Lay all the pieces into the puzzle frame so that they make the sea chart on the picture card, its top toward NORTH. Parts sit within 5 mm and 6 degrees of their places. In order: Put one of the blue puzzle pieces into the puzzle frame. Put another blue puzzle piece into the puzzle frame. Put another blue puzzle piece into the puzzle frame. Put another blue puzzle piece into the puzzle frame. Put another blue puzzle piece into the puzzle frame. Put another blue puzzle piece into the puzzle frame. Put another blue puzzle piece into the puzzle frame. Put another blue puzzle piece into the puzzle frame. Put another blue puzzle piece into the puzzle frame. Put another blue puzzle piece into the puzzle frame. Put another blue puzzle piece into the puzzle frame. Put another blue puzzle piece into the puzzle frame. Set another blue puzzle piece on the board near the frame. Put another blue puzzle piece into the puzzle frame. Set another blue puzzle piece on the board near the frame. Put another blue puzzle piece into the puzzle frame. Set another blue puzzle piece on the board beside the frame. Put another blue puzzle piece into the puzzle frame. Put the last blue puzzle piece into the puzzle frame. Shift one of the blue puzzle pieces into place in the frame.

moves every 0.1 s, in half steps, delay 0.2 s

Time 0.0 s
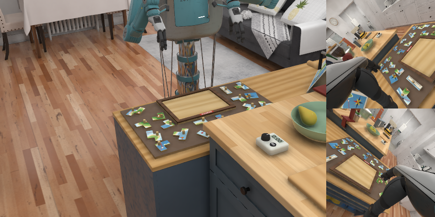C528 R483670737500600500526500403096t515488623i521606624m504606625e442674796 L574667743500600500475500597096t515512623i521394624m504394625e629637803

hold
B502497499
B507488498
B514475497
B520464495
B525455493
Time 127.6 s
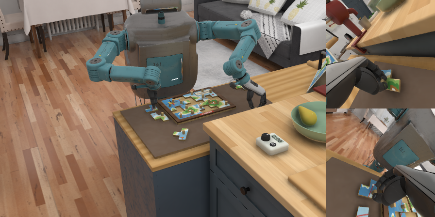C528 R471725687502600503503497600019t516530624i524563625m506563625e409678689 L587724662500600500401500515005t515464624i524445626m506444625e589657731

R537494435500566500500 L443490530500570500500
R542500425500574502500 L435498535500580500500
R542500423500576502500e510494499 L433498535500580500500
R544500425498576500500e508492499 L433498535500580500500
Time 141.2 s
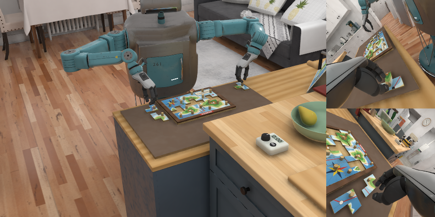C528 R467715675500600499565499424018t515530625i524564626m506563625e375672705 L585724739500600500575500566018t516469625i524436626m506437625e608680823

R430494496502484500500
R460496499500490500500
R484498499
R494500500
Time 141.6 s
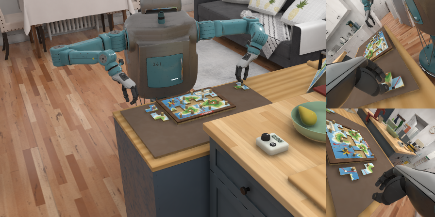C528 R445714674500600500577499436018t515530625i524564626m506563625e360672722 L585724739500600500575500566018t516469625i524436626m506437625e608680823

hold
hold
hold
R518502503 L500490500
R542502507500498500500 L500480502
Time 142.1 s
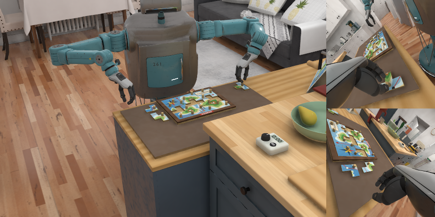C528 R441713674500600500579499438018t515530625i524564626m506563625e359672724 L585724739500600500575500566018t516469625i524436626m506437625e608680823

R577506516500496500500e545494441 L500490502
R607508522500494500500 L502504500500498500500
R622508526500492500500 L502512500
R624508526500494500500 L500512500
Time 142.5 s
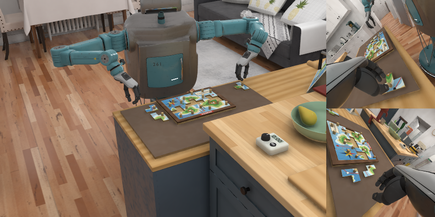C528 R450714676500600500579500439018t515530625i524564626m506563625e363672717 L585722739500600500575500566018t516469625i524436626m506437625e608680823

R624508526500494500500
R624508526500494500500e612500431
R624510526500494500500e617498441
R622508526500494498500e620502453
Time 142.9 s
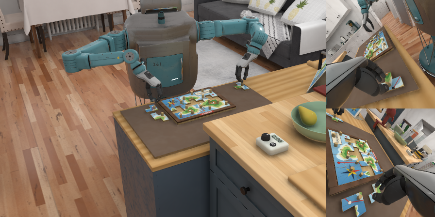C528 R472715680500600500582500442018t515530625i524564626m506563625e383672699 L585724739500600500574500567018t516469625i524436626m506437625e607680824

R622508526500492498500e621506465
R622508526498492498500e624504478 L500500500
R624510528498494500500e625504488
R622510526500494500500e622506500
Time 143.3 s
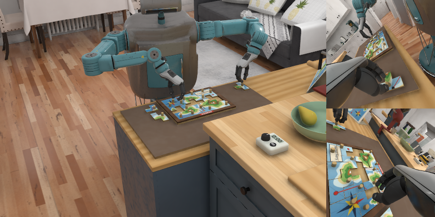C528 R501718686500600501585501447018t515530625i524564626m506563625e408672688 L585724739500600500574500567018t516469625i524436626m506437625e607680824

R613508523500494498500e610506509
R597506520498494498500e591504513
R567508513498496498500e563506511
R540510507e535506509
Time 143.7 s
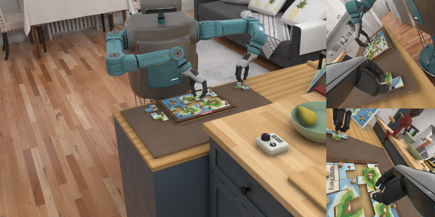C528 R527719691499600501587501451018t515530625i524564626m506564625e434673688 L585724739500600500574500567018t516469625i524436626m506437625e607680824

R516508501
R504506500
hold
R500502498
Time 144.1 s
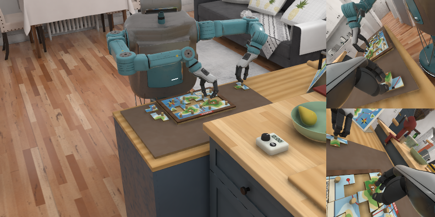C528 R537721693500600500588500452018t515530625i524564626m506564625e444674690 L585724739500600500574500567018t516469625i524436626m506437625e607680824

hold
R500500500
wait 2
R500516500
R498530500
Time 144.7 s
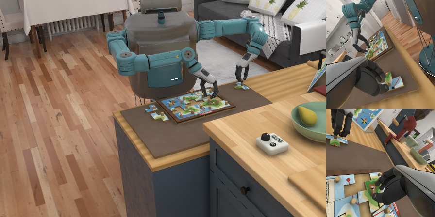C528 R537722693500600500588500452018t515530625i524564626m506564625e443674690 L585724739500600500574500567018t516469625i524436626m506437625e607680824

R498530500
R500522500
R500514500
hold
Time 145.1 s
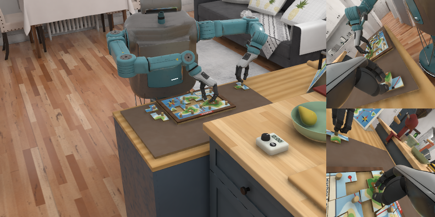C528 R537725693500600500588500452018t515530625i524564626m506564625e443677690 L585724739500600500574500567018t516469625i524436626m506437625e607680824

R500500500
Rt500503500i499497500m500498500
Rt500506500i499494500m500495500
hold
Rt500506500i500494500m500495500
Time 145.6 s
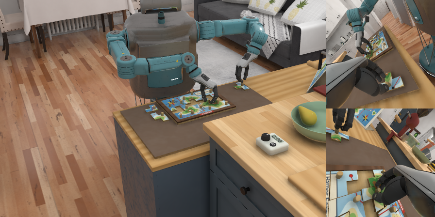C528 R537728693500600500588500452017t515531625i524563626m506563625e443678690 L585724739500600500574500567018t516469625i524436626m506437625e607680824

Rt500505500i500494500m500495500
Rt500501500i500494500m500495500
Rt500503499i500498499m500499499
Rt500506498
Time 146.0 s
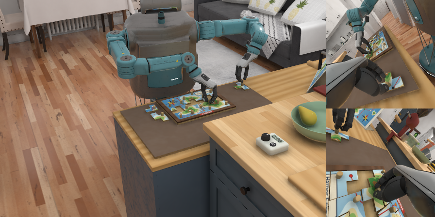C528 R537728693500600500588500452006t515537625i524557626m506558626e443678690 L585724739500600500574500567018t516469625i524436626m506437625e607680824

hold
R500494500t500505498m500499499
R500488500i499498499m500497499
R500484500
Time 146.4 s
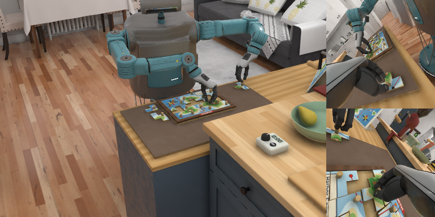C528 R537728693500600500588500452004t515538625i524556626m506558625e443678690 L585724739500600500574500567018t516469625i524436626m506437625e607680824

R500484500500498500500
R500488500500488500500
R502494500500480500500
R500500500500484500500
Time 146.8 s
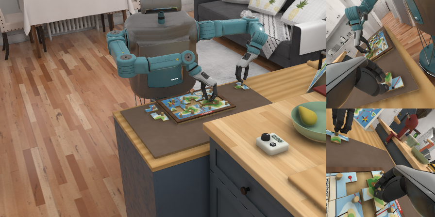C528 R537725693500600500588500453004t515538624i524556625m506558625e443677690 L585724739500600500574500567018t516469625i524436626m506437625e607680824

hold
R500502502
hold
hold
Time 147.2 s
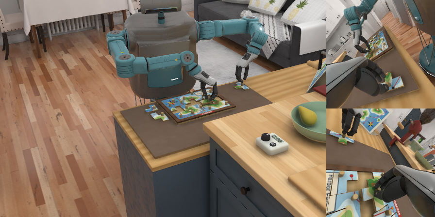C528 R537724693500600500592500462004t515538624i524556625m506558625e442677689 L585724739500600500574500567018t516469625i524436626m506437625e607680824

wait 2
R498504500496502498500
R496506502494504498500
R498508502496502498500
R500506502
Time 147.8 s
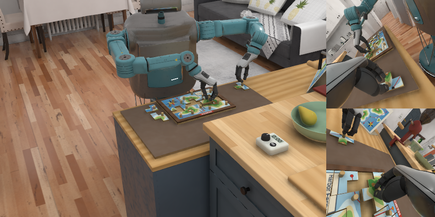C528 R537725693501600499592499461004t515538624i524556625m506558625e442677689 L585724739500600500574500567018t516469625i524436626m506437625e607680824

R500506500
R500504498
R500502500
R500502502t501504499
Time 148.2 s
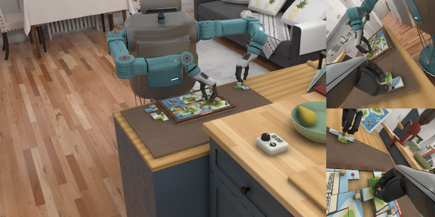C528 R537726694502600497592497461004t515538624i524556625m506558625e442678689 L585724739500600500574500567018t516469625i524436626m506437625e607680824

hold
R500504500 L500502500
R500506500 L500514500
R500508500 L502528500498500500500
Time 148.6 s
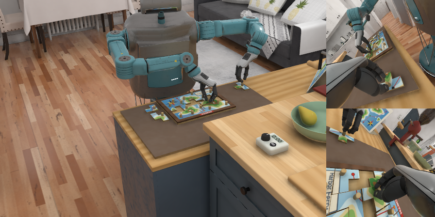C528 R537727694502600497592497461004t515537624i524556625m506557625e442678689 L585724739500600500574500567018t516469625i524436626m506437625e607680824

R500506500 L502530500
R500506500t501503499m500498499 L500524500t499497500i500504500m500503500e500508502
Rt500501500i500499500m500499500 Lt499495500i500506500m500505500
Rt500499500i500501500m500501500 L500504500t500494500i500506500m500505500
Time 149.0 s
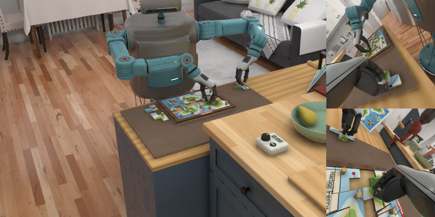C528 R537728694501600497592497461004t516537624i524556625m506557625e442679689 L585727739500600500574500567018t516469625i524436626m506437625e607680824

Rt500498500i500502500m500502500 Lt500494500i500506500m500506500
Rt500498500i500503500m500502500 Lt500494500i500506500m500505500
Rt500497500i500503500m500503500 Lt500499500i500502500m500506500
Rt500494500i500505500m500505500 Lt500496499i499503499m500501499
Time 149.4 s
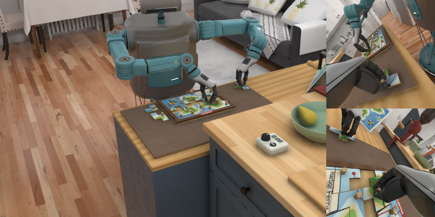C528 R537728694502600497592497461005t516537624i524556625m506558625e442679689 L585730739500600499574500567008t515465625i524442626m506441626e607681824

Rt500492500m500503500 Lt501494498i499503498m500501498
Rt500492501i500503500m500502500
Rt499493501 Lt501495498
R500500500t499494501 Lm500502499
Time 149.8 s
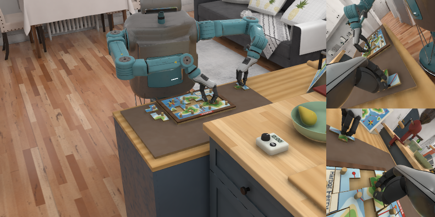C528 R537728694502600497592497461014t516534623i524562625m506563625e442679689 L585730739500600499574500567005t515463625i524444626m506444626e607681824

R500492500 L500492500
R500482500e500482498 L500482500
R500472500t500501500 L500468500
R496468500t500503500 L498460498500502500500
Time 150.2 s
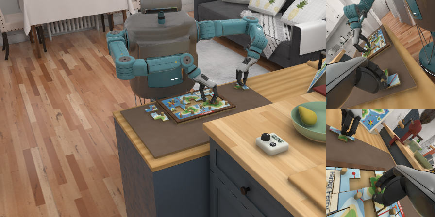C528 R537728694501600497592498461020t515528624i524563625m506563625e442679689 L585729739500600499574500567004t515463624i524444626m506443625e607681824

R482476497500502500500 L487458491500510500500
R461488491500504500500t500502500 L470464478500522500500
R425492482500506500500 L441476455502540500500
R394490476502508500500 L417490439502556500500
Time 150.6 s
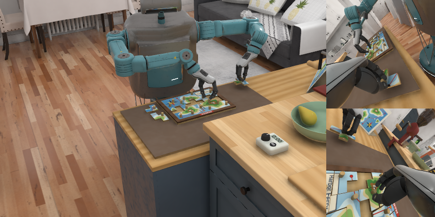C528 R535722694501600497592497460019t515529624i524563625m506563625e440675689 L584722739500600499576500565004t515463624i524444626m506443625e608680823

R378490472502510500500e382490495 L405498432500564500500
R376490472502510502500e377486504 L403500430500566502500
R378488474502510502500e378488517 L405500430500568502500
R376488474502510502500e377492528 L405500430500568500500
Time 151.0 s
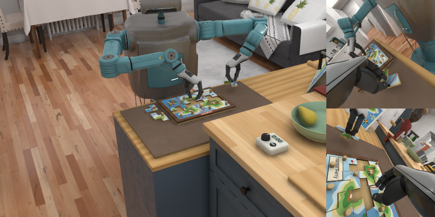C528 R516720689502600497589497455018t515530624i524563625m506563625e421674687 L569719728500600500594500533004t515463624i524444626m506443625e616673799

R376490472502508502500e377492538 L403500430498566500500
R376490472502508502500e378492551 L403500430498566502500
R376488472502510502500 L403500432500566502500
R376488474502510502500 L403500434500566500500e403488356
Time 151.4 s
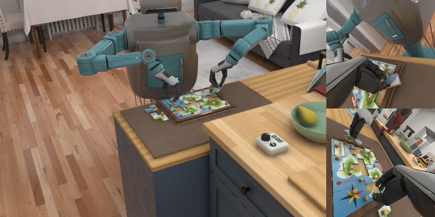C528 R493718685501600498586498450018t515530624i524563625m506563625e395672693 L551719715500600500600500491004t515463624i524444626m506443625e613665763

R376490474504510500500 L411500439498560500500
R380488472502510500500 L422502444498552500500
R390490475502510502500 L445512462498538500500
R403492478502508502500 L470524478498522500500
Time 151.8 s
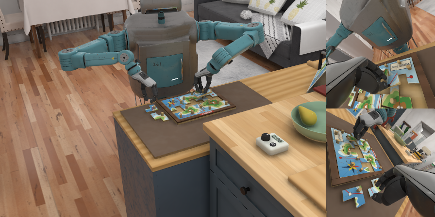C528 R467716679500600499583499444018t515530624i524563625m506563625e372672708 L531719701500600501584501446004t515463624i524444626m506443625e594663733

R431494487 L489526491
R460496493 L496524498500502500500
R482498495500502500500 L500516500
hold
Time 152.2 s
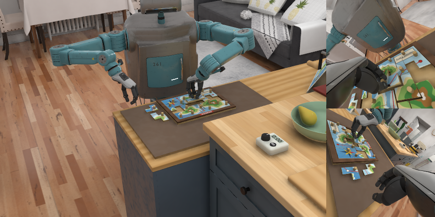C528 R444714675501600500579500439018t515530624i524563625m506563625e360672722 L521722694499600500569500427004t515463624i524444626m506443625e583666724

hold
hold
hold
hold
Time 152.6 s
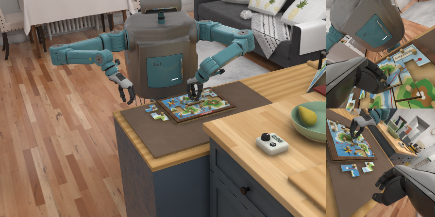C528 R441713674501600500579499438018t515530624i524563625m506563625e359672724 L521725694500600500569501427004t515463624i524444626m506443625e582667724

L500500500
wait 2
L500492500
L502482502e502484502
L513472509
L530472520
L559482539
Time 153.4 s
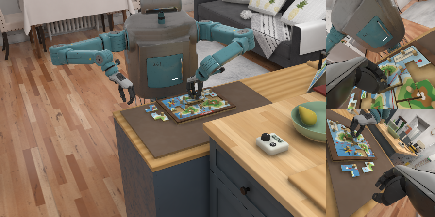C528 R441713674501600500579500438018t515530624i524563625m506563625e359672724 L521722694500600500569500427004t515463624i524444626m506443625e583666724

L584494555e573494564
L597498564e578494578
L597498566e572502582
L597500566502500500500e563504585
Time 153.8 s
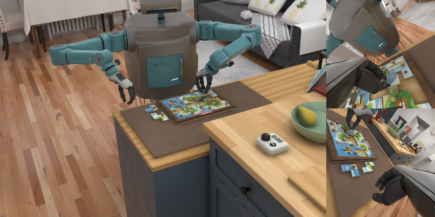C528 R441713674501600500579499438018t515530624i524563625m506563625e359672724 L535719703499600500569500427004t515463624i524444626m506443625e593664733

L595502564
L590500559
L578504552
L555516534
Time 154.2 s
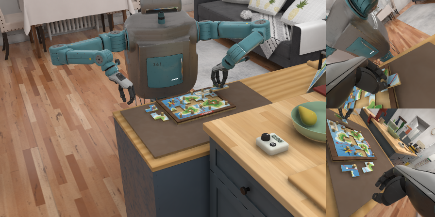C528 R441713674501600500579499438018t515530624i524563625m506563625e359672724 L555719716499600500569501428004t515463624i524444626m506443625e607664751

L532530521
L513536509
L504532502502500500500
L500518500
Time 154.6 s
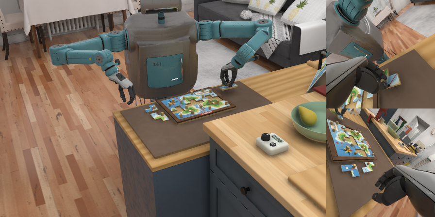C528 R441713674501600500579499438018t515530624i524563625m506563625e359672724 L565723723499600500569501428004t515463624i524444626m506443625e613667763

L500508500
hold
hold
hold
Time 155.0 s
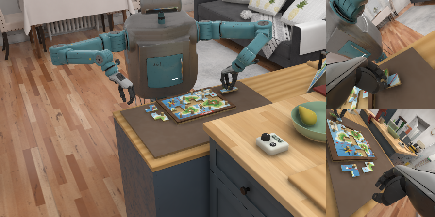C528 R441713674501600500579500438018t515530624i524563625m506563625e359672724 L565727723499600501569502428004t515463624i524444626m506443625e613669763

L502502498
L502506496
L502508498
L502508500
L500508500
L500508500e500494500
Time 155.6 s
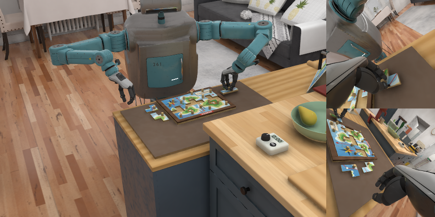C528 R441713674501600500579500438018t515530624i524563625m506563625e359672724 L566728723499600501569502428004t515463624i524444626m506443625e613669762

L500508500
L500506500
L500506500
L500506500t501497499
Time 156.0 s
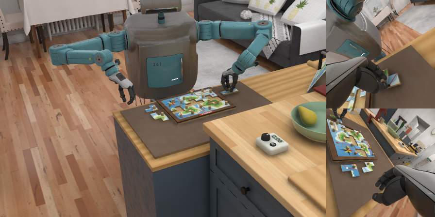C528 R441713674501600500579500438018t515530624i524563625m506563625e359672724 L566729723499600501569502428004t515463624i524444626m506443625e613669762

Lt500499500i500501500m500501500
Lt500501500i500499500m500499500
Lt500501500i500498500m500498500
Lt500502500i500498500m500497500
Lt500503500i500497500m500497500
Lt500507500i500494500m500495500
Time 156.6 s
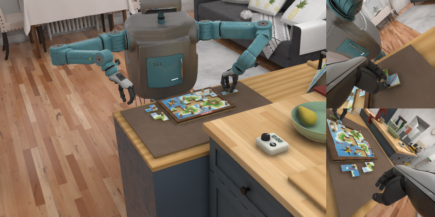C528 R441713674501600500579499438018t515530624i524563625m506563625e359672724 L566730723499600501569502428005t515463624i524443626m506443625e613669762

Lt500508500i500494500
hold
Lt500502500
Lt500499500i500497500
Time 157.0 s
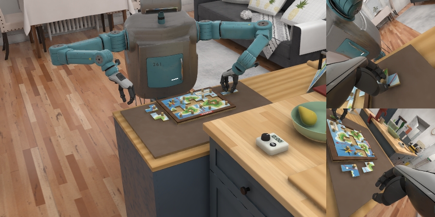C528 R441713674501600500579500438018t515530624i524563625m506563625e359672724 L566730723499600501569502428016t515469624i524439625m506438625e613669762

L500492500
L500482500
L500470500i500501500
L498466500
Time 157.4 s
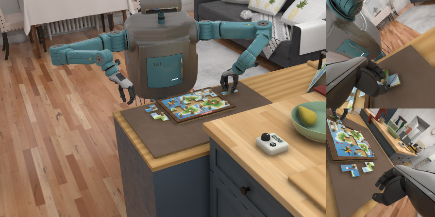C528 R441713674500600500579500438018t515530624i524563625m506563625e359672724 L566729723499600501569502428019t515470624i524435625m506437625e613669762

L485468491500496498500
L464472477500490500500
L433482457500480500500
L406494440500472500500e469486433
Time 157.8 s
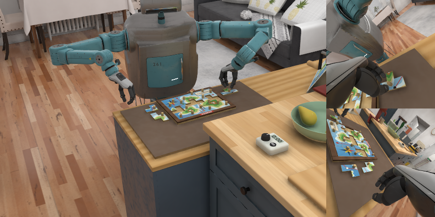C528 R441713674500600500579500438018t515530624i524563625m506563625e359672724 L564723721500600501570501429018t515470624i524436625m506437625e613667762

L393500431500470500500e458486420
L391500429498468500500e454490424
L391500429498468500500e450494428
L391500431498468502500e443494429
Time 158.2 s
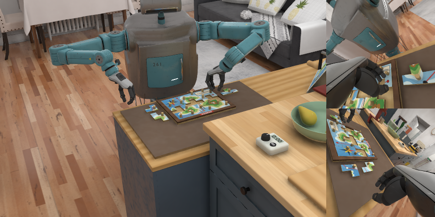C528 R441713674500600500579500438018t515530624i524563625m506563625e359672724 L547721711500600501581501441018t515470624i524436625m506437625e606665749

L391502431498468502500e437494431
L391502429498468500500e431492434
L391500429498468500500e423494436
L389500431498468500500e418494441
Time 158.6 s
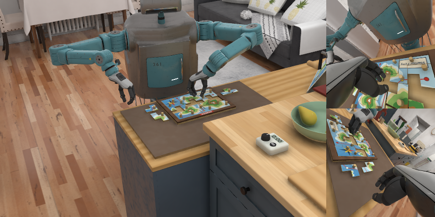C528 R441713674500600500579500438018t515530624i524563625m506563625e359672724 L522721695500600501593500464018t515470624i524436625m506437625e594663734

L389502429498468502500e414494447
L393500429498468502500
L401500436498470500500
L412502445498474500500
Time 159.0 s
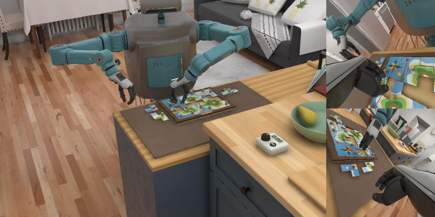C528 R441713674500600500579500438018t515530624i524563625m506563625e359672724 L499721681500600501599500486018t515470624i524436625m506437625e577662721

L439508459496482500500
L464512475496488502500e465500489
L487514489
L496514496
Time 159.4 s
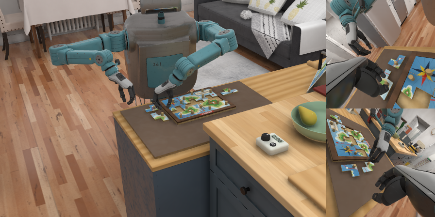C528 R441713674500600500579500438018t515530624i524563625m506563625e359672724 L483722671501600500600499502018t515470624i524436625m506437625e560663715

L500510498500500500500
hold
hold
hold
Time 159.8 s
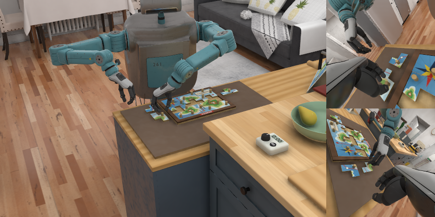C528 R441713674500600500579500438018t515530624i524563625m506563625e359672724 L482724670500600500600500503018t515470624i524436625m506437625e558663714

hold
L500512500
L498526498
L498530498
L500524500
L500512502
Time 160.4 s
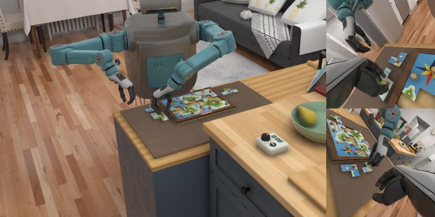C528 R441713674501600500579499438018t515530624i524563625m506563625e359672724 L481727670500600500600500503018t515470624i524436625m506437625e558665714

hold
hold
Lt500498500i500502500m500503500
Lt500496500i500505500m500505500
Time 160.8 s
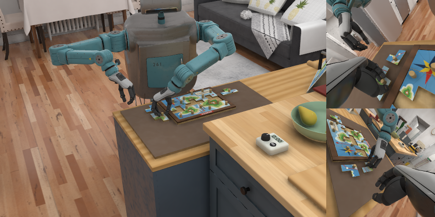C528 R441713674501600500579500438018t515530624i524563625m506563625e359672724 L481730670500600500600500503018t515470624i524436625m506437625e558667713

Lt500496500
Lt500496500i500505500m500505500
Lt500496500i500505500m500505500
Lt500496500i500505500m500505500
Lt500498500i500505500m500501500
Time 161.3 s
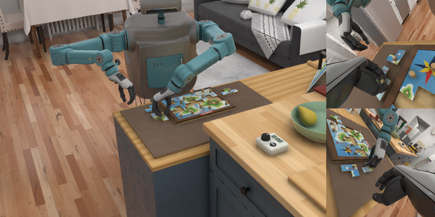C528 R441713674501600500579500438018t515530624i524563625m506563625e359672724 L481730670500600500600500503010t515466624i524441625m506441625e558667713

Lt500498499i499501499m500501499
Lt500496499i499501499m500502499
L500492500m500502499
L500482500
